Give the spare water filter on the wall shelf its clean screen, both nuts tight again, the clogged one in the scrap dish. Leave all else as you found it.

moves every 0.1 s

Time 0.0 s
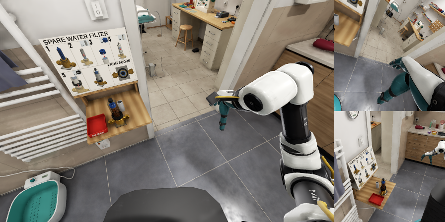C549 R548596330500600500495500600096t515488623i521606624m504606625r487607622l472604602e598602277 E497547

R498498499
R499495499
R499489499e503489497
R499483500e502483495
R498481500e501481494
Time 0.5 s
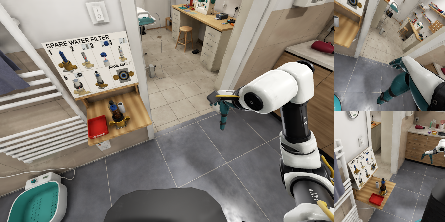C549 R548595331500600500495500600096t515488623i521606624m504606625r487607622l472604602e598603278 E497547

R498489499e502488494
hold
hold
hold
hold
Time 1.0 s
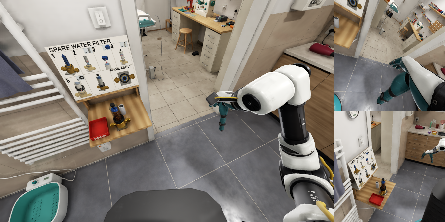C549 R548596331500600500495500600096t515488623i521606624m504606625r487607622l472604602e597603278 E497547

hold
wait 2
R497499500500501501500
R496499500501502503500
R495500501501503504500
R495500501501504506500
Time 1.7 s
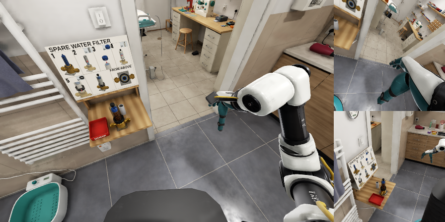C549 R547597331497600501497499600096t515488623i521606624m504606625r487607622l472604602e598603277 E497547

R493501502501505508500
R492501502501507509500
R490502502501508510500
R489501502501508512500
R489501502501509514500
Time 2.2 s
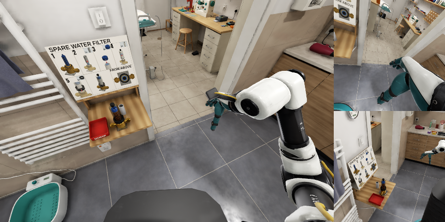C549 R544598333483598503508498600096t515488623i521606624m504606625r487607622l472604602e599604274 E497547

R488501502501510516500
R487501502501511518500
R486501502500511519500
R486500502499512520500
R486499502498513522500
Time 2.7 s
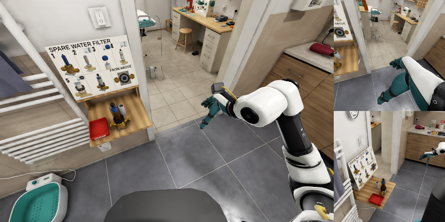C549 R536599335453587510528504596096t515488623i521606624m504606625r487607622l472604602e602605268 E497547

R485498501498513524500
R485498500497514526500
R486497499496514527500
R487496499494514528500
R488495499493514529500
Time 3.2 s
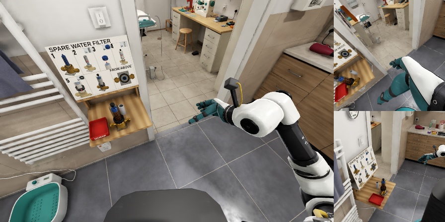C549 R529597335423560521543526586096t515488623i521606624m504606625r487607622l472604602e606604260 E497547

R488494499491514530500
R489494498490514531500
R491494497489514532500
R492493497488514533500
R494493496487513533500
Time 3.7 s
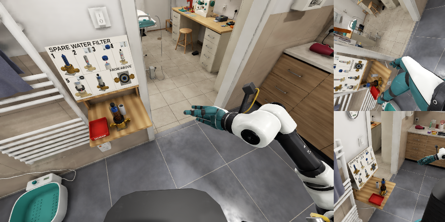C549 R524593335408518535538563568096t515488623i521606624m504606625r487607622l472604602e610602252 E497547

R495493496485513534500
R497494496484512534500
R498494496484511534500
R499495495483511534500
R500495495482510533500
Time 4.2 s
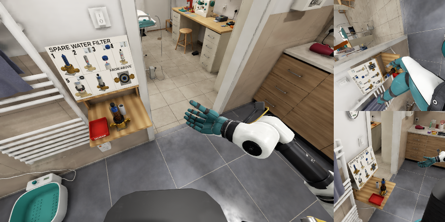C549 R523589333419477555503591542096t515488623i521606624m504606625r487607622l472604602e614598245 E497547

R501496495481509533500
R502497496481508533500
R502497496482508532500
R503498495482507531500
R503498495482506530500
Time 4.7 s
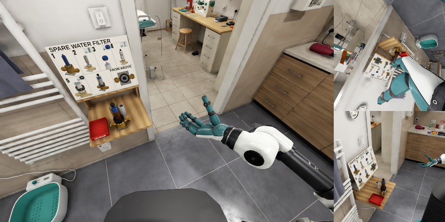C549 R526587332448460575454588515096t515488623i521606624m504606625r487607622l472604602e617594239 E497547

R503499495482506529500
R503499495483505528500
R502499495484504527500e506488493
R503500496484504526500e505489493
R502499495485503524500e505487495
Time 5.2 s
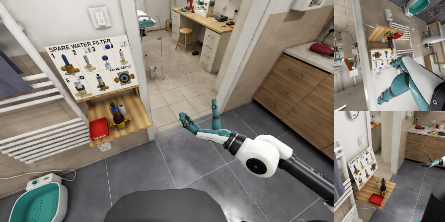C549 R530587330473466590418557498096t515488623i521606624m504606625r487607622l472604602e619590236 E497547

R502499495486503522500e506487496
R501499496488503521500
R501499496489502519500
R500499496490502517500
R500499497491501515500
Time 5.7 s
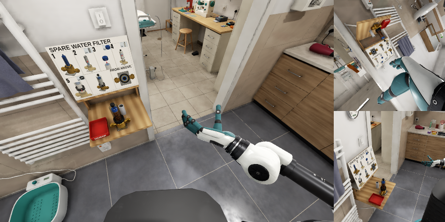C549 R532588328487479597403524492096t515488623i521606624m504606625r487607622l472604602e620586234 E497547

R500499498492501514500
R500499498494501511500
R499500499495501509500
R499500499496501507500
R499499500497500505500
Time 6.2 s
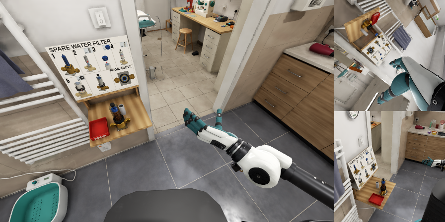C549 R533589327492488599400504493096t515488623i521606624m504606625r487607622l472604602e621585233 E497547

hold
hold
hold
hold
hold
R496498501
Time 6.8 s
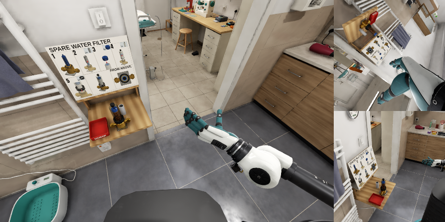C549 R533589327492489599400502492096t515488623i521606624m504606625r487607622l472604602e622584233 E497547

R495497501
hold
hold
hold
R507499509500505505500
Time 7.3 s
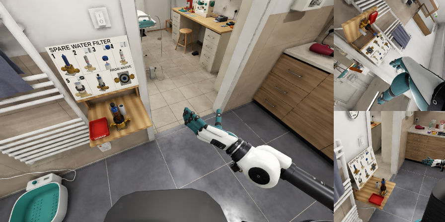C549 R533588327492489599400502493096t515488623i521606624m504606625r487607622l472604602e620586232 E497547

R519498518499510511500
R536499528499517519500
R550501534499522525500
R565506535499528533500
R573511531498531538500
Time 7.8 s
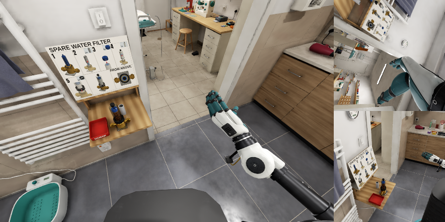C549 R558590342531496595412462527096t515488623i521606624m504606625r487607622l472604602e613598227 E497547

R570515522497530542500
R560515512497526543500
R547512506498522545500
R537509503498518546500
R526504504499514547500
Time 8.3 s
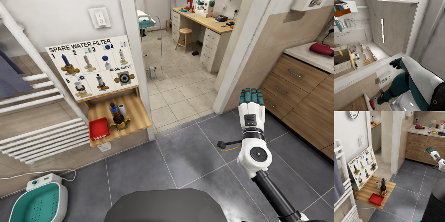C549 R586598346552537577477419554096t515488623i521606624m504606625r487607622l472604602e596616224 E497547

R518501506498510546500
R512499511496506545500
R507500516493503542500
R502502521487501538500
R498505523482499533500
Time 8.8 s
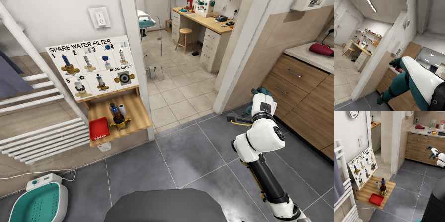C549 R589601353517574565538434564096t515488623i521606624m504606625r487607622l472604602e591621236 E497547

R495505521476496526500
R495505517471495521500
R496501508469493515500
R498496499469492511500
R501493492473492506500
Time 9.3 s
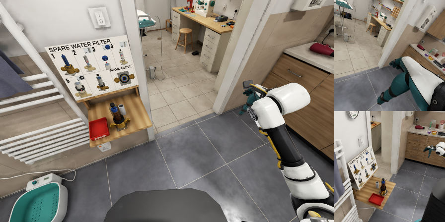C549 R587604355487597522544485589096t515488623i521606624m504606625r487607622l472604602e601610258 E497547

R501491490480493504500
R500492492487495502500
hold
hold
R498499500
hold
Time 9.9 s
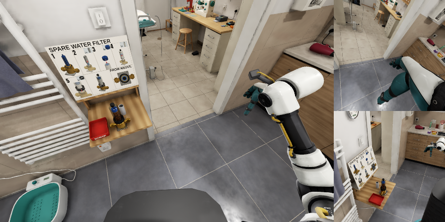C549 R588602352484598506539501592096t515488623i521606624m504606625r487607622l472604602e605603265 E497547

hold
B501505503
B502514507
B503524512
B504534516
